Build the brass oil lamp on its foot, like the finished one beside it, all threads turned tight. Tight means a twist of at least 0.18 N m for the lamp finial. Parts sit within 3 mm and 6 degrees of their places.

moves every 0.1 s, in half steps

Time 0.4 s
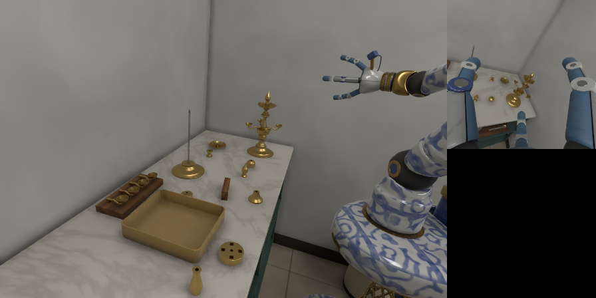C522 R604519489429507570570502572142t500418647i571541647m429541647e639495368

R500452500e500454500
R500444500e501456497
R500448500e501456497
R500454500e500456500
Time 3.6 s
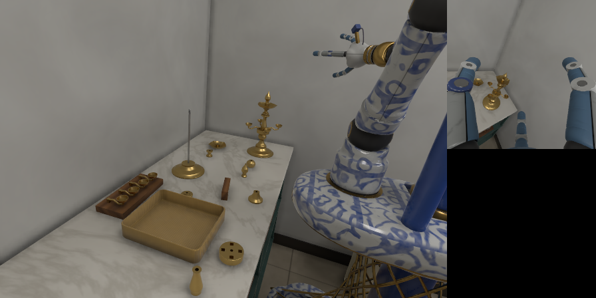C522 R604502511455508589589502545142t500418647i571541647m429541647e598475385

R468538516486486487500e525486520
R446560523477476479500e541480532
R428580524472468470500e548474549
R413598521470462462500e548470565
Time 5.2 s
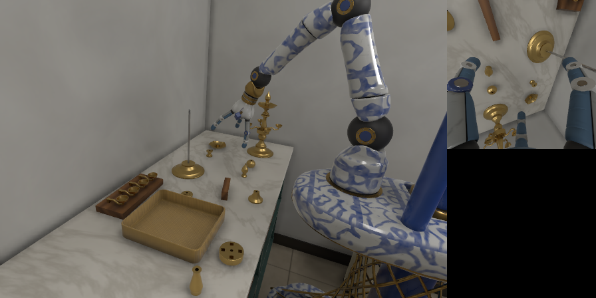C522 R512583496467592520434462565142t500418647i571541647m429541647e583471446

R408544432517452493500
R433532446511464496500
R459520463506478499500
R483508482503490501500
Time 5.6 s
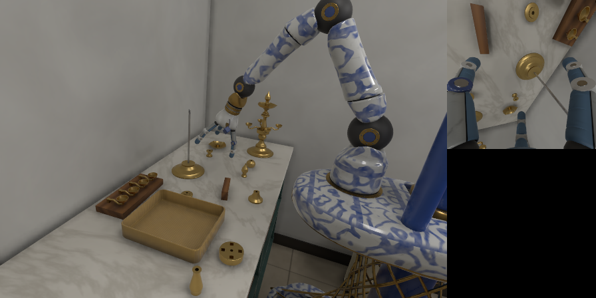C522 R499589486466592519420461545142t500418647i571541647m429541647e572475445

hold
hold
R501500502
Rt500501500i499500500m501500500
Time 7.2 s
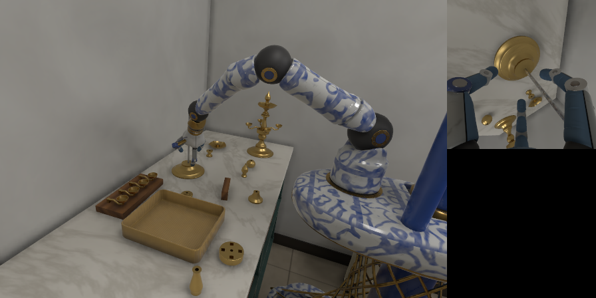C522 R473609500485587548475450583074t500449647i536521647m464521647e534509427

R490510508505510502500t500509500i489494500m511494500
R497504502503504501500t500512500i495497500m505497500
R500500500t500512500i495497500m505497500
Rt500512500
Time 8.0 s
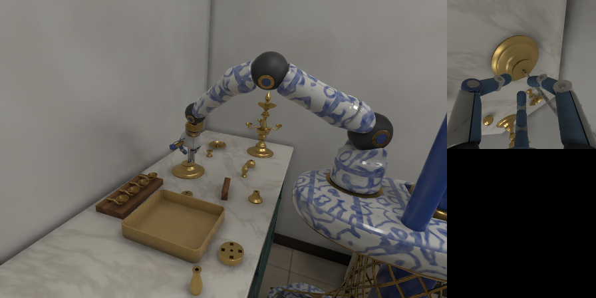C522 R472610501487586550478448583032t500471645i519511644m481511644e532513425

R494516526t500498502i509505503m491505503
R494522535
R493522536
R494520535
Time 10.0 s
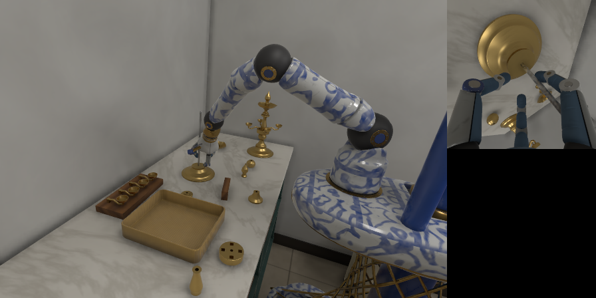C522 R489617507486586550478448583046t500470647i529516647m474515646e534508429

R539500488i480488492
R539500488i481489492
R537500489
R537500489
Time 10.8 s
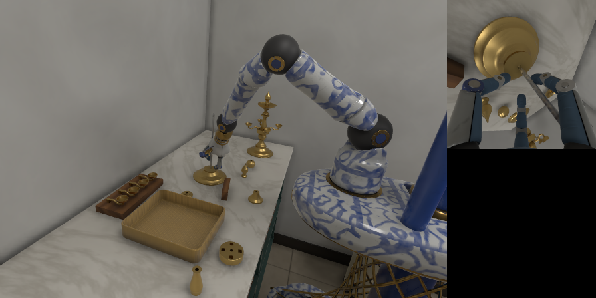C522 R500617503486586550478448583041t500470647i523513646m474515646e538503426

Ri488492494
Ri488493495
R508498498i489493495
R505498497
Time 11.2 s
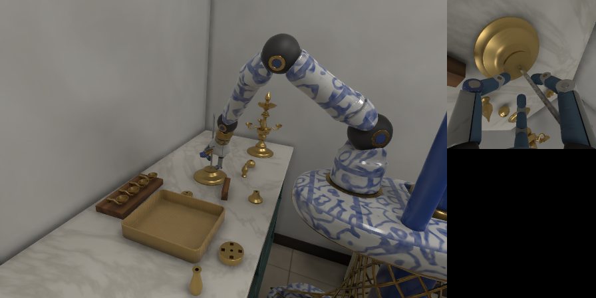C522 R500617503486586550478448583042t500470647i523513646m474515646e538502426

R492498498i490494495
R479498496i491494496
R478494489
R486486483i497497499
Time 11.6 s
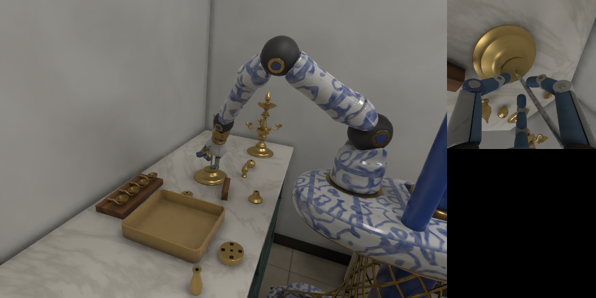C522 R497616501487586550478449583035t500470647i515508642m474515646e537503425

R499478473i504502502
R509474463t500498500i511506504m498501500
R512472456t500497500i512507503m497502500
R513472458i509506502
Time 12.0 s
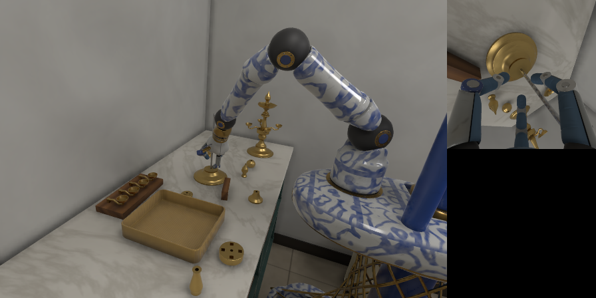C522 R498611493486586550478448583046t500468647i525514646m472516646e540499418

R518482467496496497500
R527492474491490496500
R545498473485482494500
R563500465480476493500
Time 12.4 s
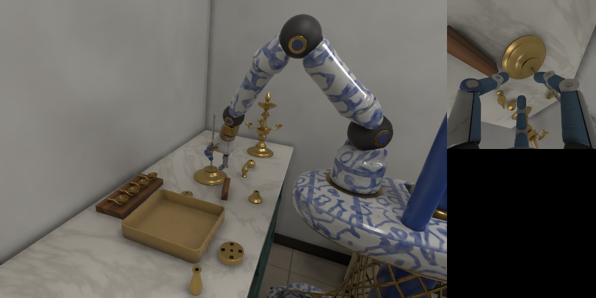C522 R506609487485589542468455584050t500467647i528517646m471517646e546492419

R580498455474468489500
R593498449472462486500
R596502447471458482500
R593510446472458479500
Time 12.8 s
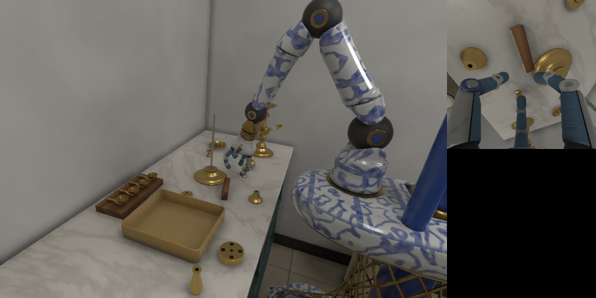C522 R525610475486597520442475578050t500467647i528517646m471517646e562479435

R581520453476460477500
R569530459478464478500
R553534468480468481500
R542532477485474485500
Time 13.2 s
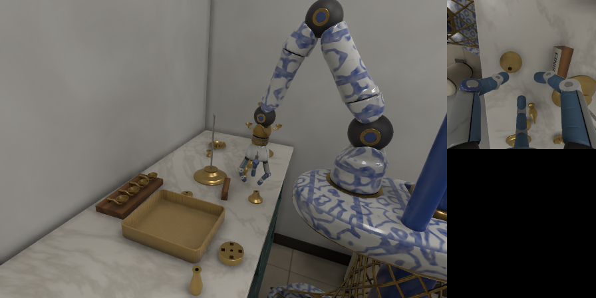C522 R538616467497600504422495563050t500467647i528517646m471517646e567478446

R530524484489482492500
R518518488493490495500
R509510495
R503504498499498498500
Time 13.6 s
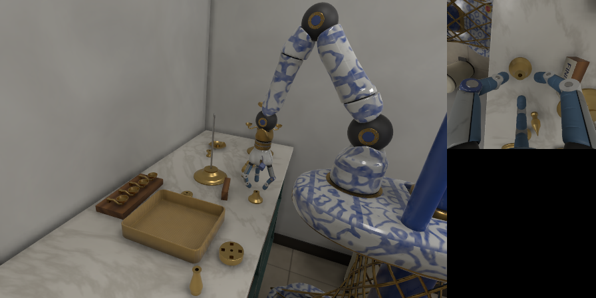C522 R542619464500600500418500557050t500467647i528517646m471517646e566480450

hold
R500498500
R500502500
R501518497
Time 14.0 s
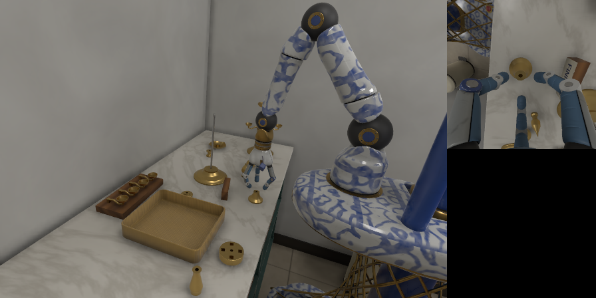C522 R542620464500600500418500557050t500467647i528517646m471517646e566480450

R504536495
R503542496499502498500
R501540497
R500532500
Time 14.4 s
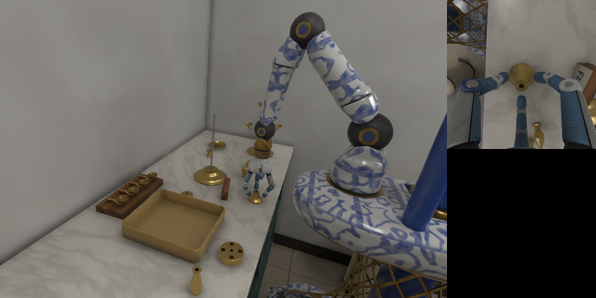C522 R543628463501600500418501558050t500467647i528517646m471517646e559486454

R500522500
R502512499
hold
hold
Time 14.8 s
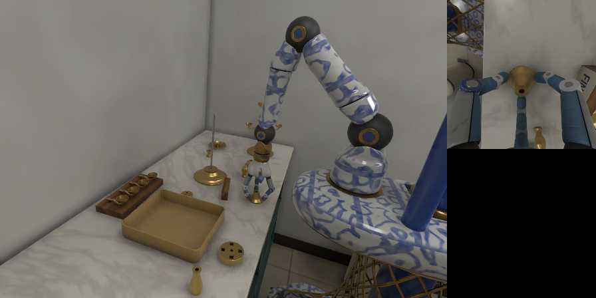C522 R543631463501600500418501558050t500467647i528517646m471517646e557489455

hold
Rt500505500i496498500m504498500
hold
Rt500505500i496497500m504498500
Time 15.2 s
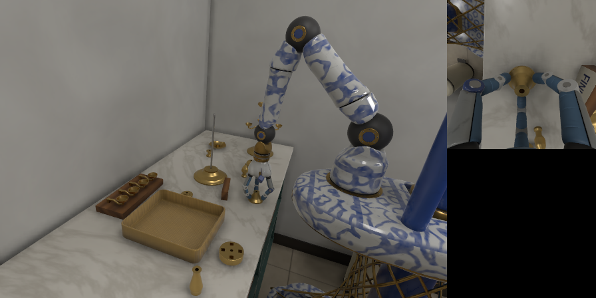C522 R543631463501600500418501558042t500471647i525515646m474515646e557489455

Rt500505500i496497500m504497500
Rt500505500i496498500m504497500
Rt500505500i496498500m504497500
Rt500505500i496498500m504498500
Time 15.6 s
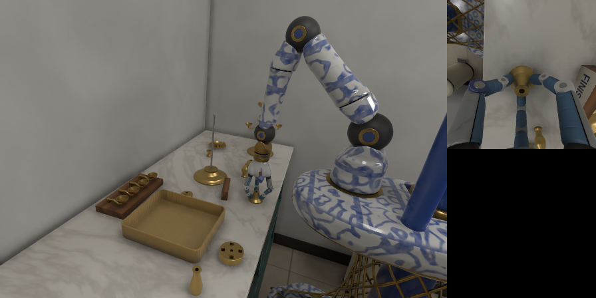C522 R543631463501600500418501558032t500477647i521512647m479512647e557489455

Rt500501500i496497500m504498500
Rt500506497i494496497m506496497
Rt500516493i482489490m519489490
Rt500525487i471483481m529483481
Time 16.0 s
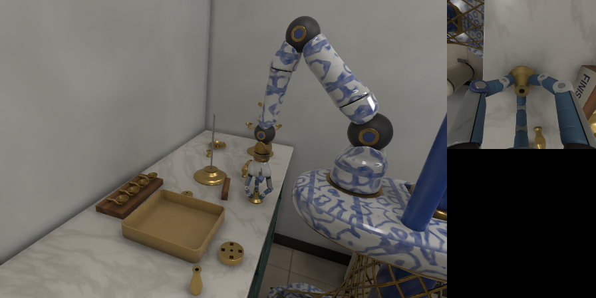C522 R543631463501600500418501558028t500479646i519511646m480511646e557489455

Rt500526486i469482479m531482479
Rm530483479
Ri470483479
hold
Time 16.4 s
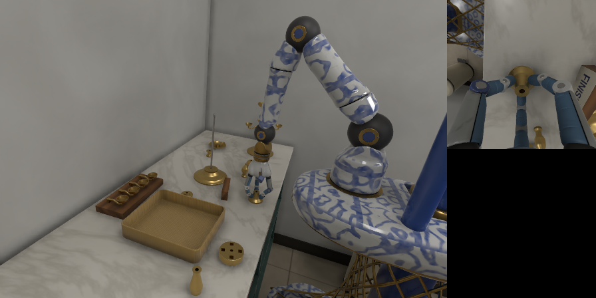C522 R543631463501600500418501558027t500480646i519511646m481511646e557489455

hold
R498480501
R499458503
R495436507501500502500
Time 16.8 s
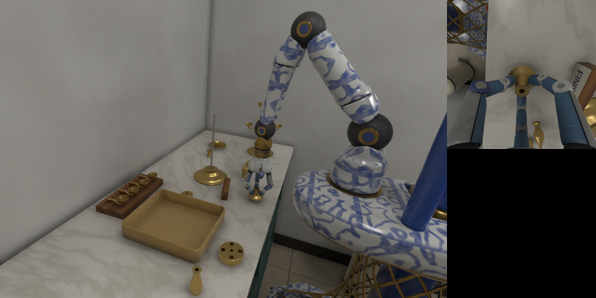C522 R543625464501600500418501558027t500480646i519511646m481511646e560485453

R489420513502500503500
R478404526503502505500
R471396539504502507500e578452475
R470396549507502508500
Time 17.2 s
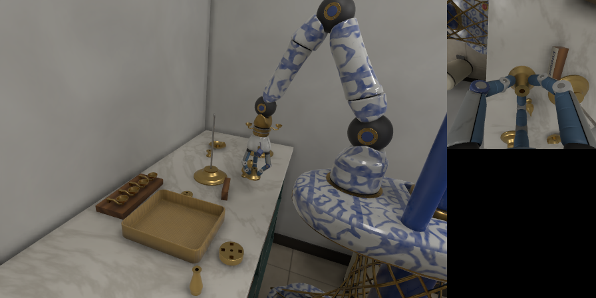C522 R538605470496600502419496558027t500480646i519511646m481511646e574475447

R469396556507504508500
R469396556506504506500
R468398559506504506500
R465402561
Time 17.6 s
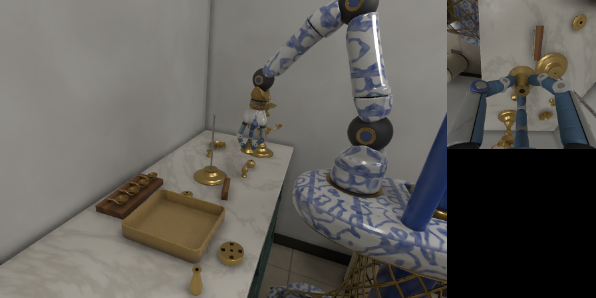C522 R531584482492599507421489560027t500480646i519511646m481511646e585469442

R460404563502504503500
R453408563500504500500
R448412563499504498500
R436418563498504497500
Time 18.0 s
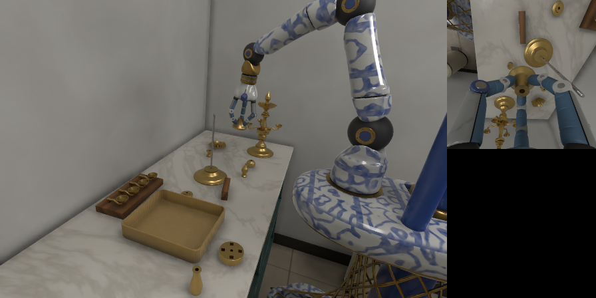C522 R521565495492600506422490562027t500480646i519511646m481511646e585470445

R429426562497502495500
R424438556494502494500
R424450549494502494500
R430464539497502495500
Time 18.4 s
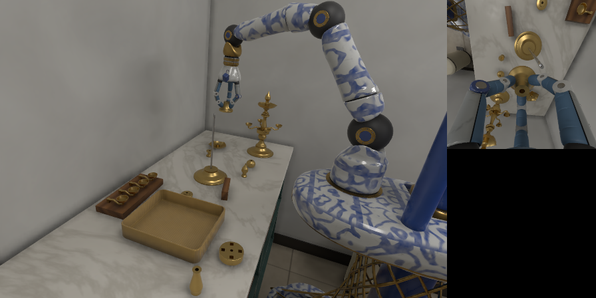C522 R505553506498600501423498564027t500480646i519511646m481511646e572478455

R441472530498502497500
R457480522498502497500
R472486516
R486492508
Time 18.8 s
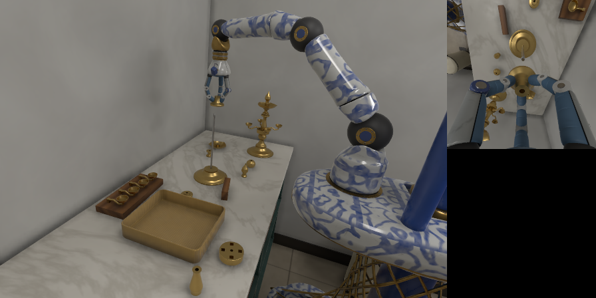C522 R497550511501600500424501564027t500480646i519511646m481511646e562488461

hold
Ri469484479m529482479
hold
R501498497
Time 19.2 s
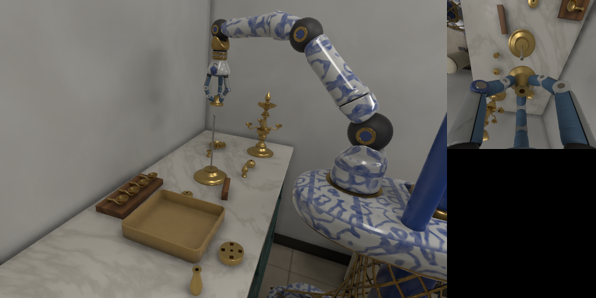C522 R497550511500600500424500564027t500480646i519511646m481511646e561488461

R499502487
R496508472500498500500
R494512464
R494512464
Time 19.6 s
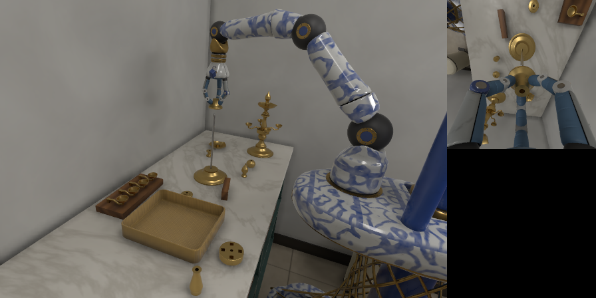C522 R496553505500600500423500564027t500480646i519511646m481511646e562486459

R495514475499500498500
R499512487
R500510496
R501506497
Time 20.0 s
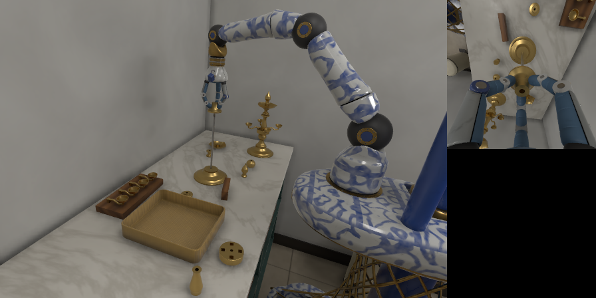C522 R496556502501600500423501564027t500480646i519511646m481511646e562486457

R502506499
R500506500
R500508500
R500508500
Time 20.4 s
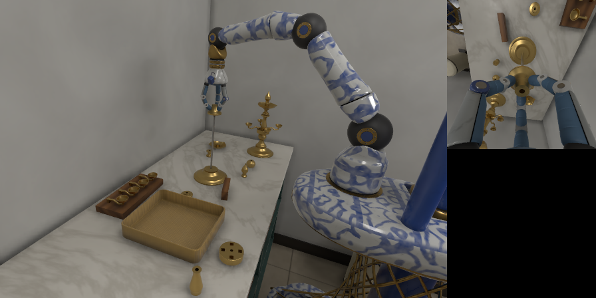C522 R496558502501600500423501564027t500480646i519511646m481511646e562486457

hold
hold
Rt500524487i470483479m531483479
hold
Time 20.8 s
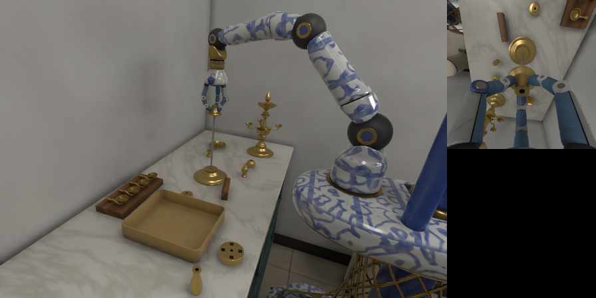C522 R495558502501600500423501564027t500480646i519511646m481511646e562486457

R502500499t500523488i471484480m529484480
R502516499t500521489i473485482m527484482
R500536500t500520489i474486483m526485483
R500548500t500519490i475486484m525486484
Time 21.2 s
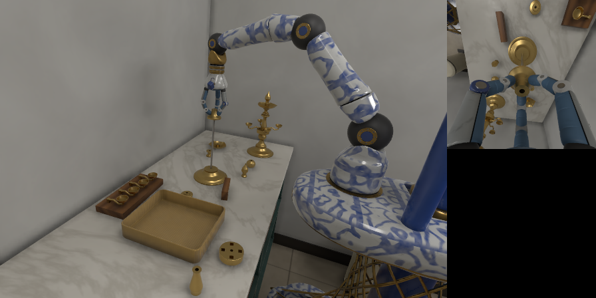C522 R496564502501600500423501564027t500480646i519511646m481511646e561486458

R502552499501500502500t500519491i475487485m524486485
R503546496508500510500t500518491i476487485
R504538495515500519500
R508532493526500531500i477488486m523487486
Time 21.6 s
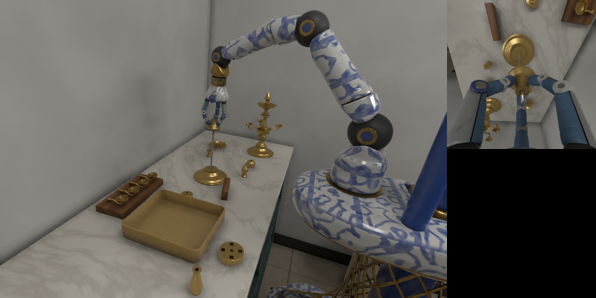C522 R496573502492599507424489564026t500480646i519511646m481510646e563484456

R509534491534500541500
R510534490536500544500
R510536492531500540500t500511494i484490490m518492489
R508550493521500525500t500503500i488493494m513495494
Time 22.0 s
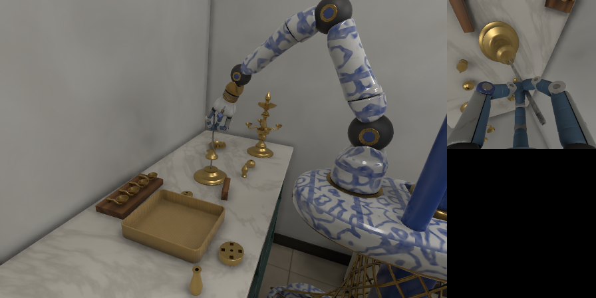C522 R497581501465589530432454557000t500496638i509504640m491501640e572476447

R501564497509500511500t500502500
R496570505500500500500
R494568506495500496500t500488507i510506506m491509507
R494546506t500496506m496507507
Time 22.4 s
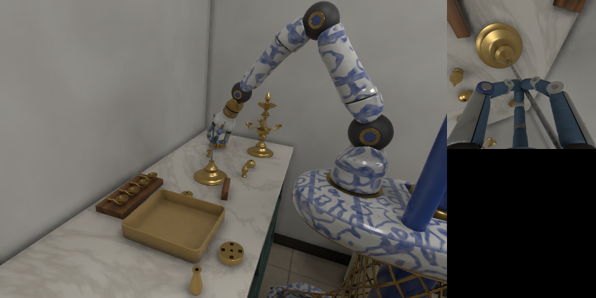C522 R497594501464588530432453557008t500488644i510505643m488503644e566480449

R495518503499500498500m496507505
R500502500t500504501m497504501
Rt500505500
Rt500505500
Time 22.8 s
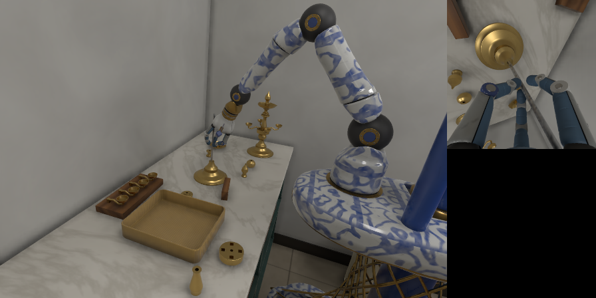C522 R497595501465589530432454557014t500491647i517509646m485509646e564481450

Rt500502500i499500500m501500500
Rt500498500i500501500m499500500
Rt500489500i505504500m494503500
Rt500484499i510506500m488507500
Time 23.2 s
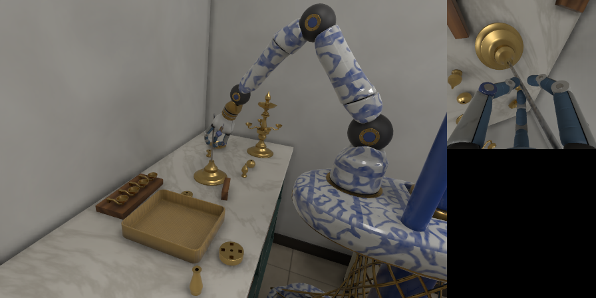C522 R496595501465589530432454557022t500485647i519511646m482510646e564481450

Rt500479499i511506500m488507500
Rt500485500
hold
hold
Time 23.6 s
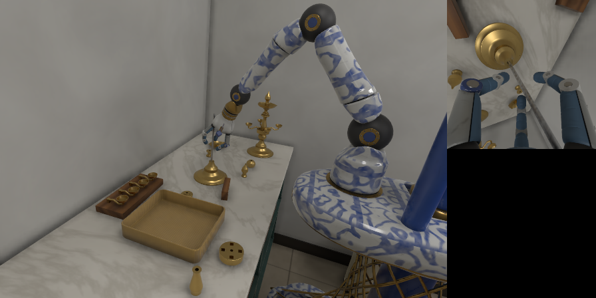C522 R497595501465589530432454557049t500468647i528516646m472516646e564481450

hold
hold
hold
R506486494
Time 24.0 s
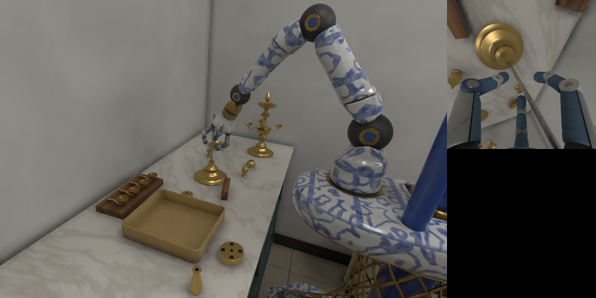C522 R497595501465589530432454557049t500467647i528516646m472516646e564481450

R514470488
R525460479
R534460474t500497499i503502500m498501500
R534464474t500493499i506504500m494504500
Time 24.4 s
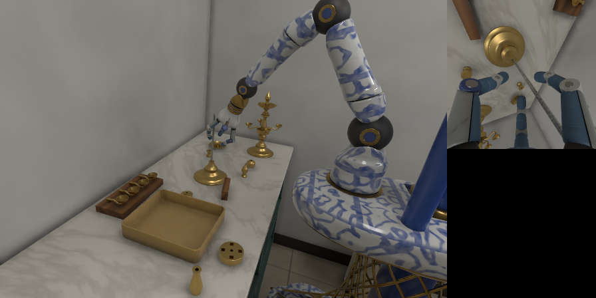C522 R502587497464588530432453557053t500465646i530517646m471517646e571476446

R530472479t500494500
R523486492499502498500i504502500
R522502506
R530518525496506497500t500499500
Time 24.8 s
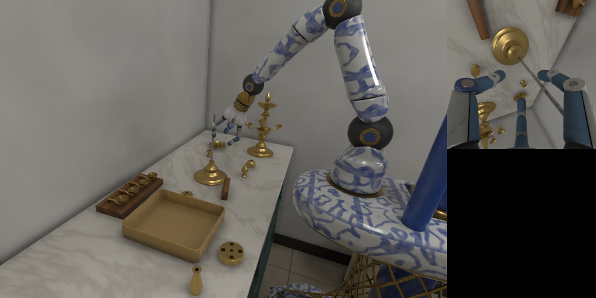C522 R508586496465589530433454558063t500461647i534520646m466520646e576473443

R543532540493508495500
R554544557490512494500
R564552565490514494500
R569556571492514493500
